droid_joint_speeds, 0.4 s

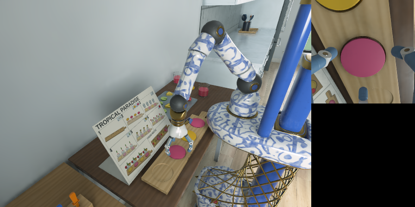R joints -38 36 26 115 -27 34 -53, 275 358 54, 0 1 -100, -70 71 1, 98, tips 0 -56 147, 52 30 147, -49 28 146. Torso joints 592. Base. Camera 2 929 691, 48 -71 -52, -84 -54 -4

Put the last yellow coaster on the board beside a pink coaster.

[0.51, -0.53, 0.18, 0.28, 0.35, 0.19, -0.25, 0.33, 0.000, 0.000, 0.000, -0.004, -0.003, 0.000, 0.000, 0.000, 0.000, 0.000, 0.000, 0.000, 0.000]
